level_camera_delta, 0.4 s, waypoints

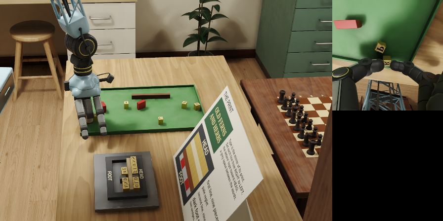R -241 1001 1467, 2 100 -7, 33 -7 -94, 11, tips 0 -19 158, 30 121 159, 0 15 160, -30 121 159. Camera 1030, 2 55 84, 100 -3 0

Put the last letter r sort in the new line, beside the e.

R500492500500500500489t500505498i500487509m500493497r500487509
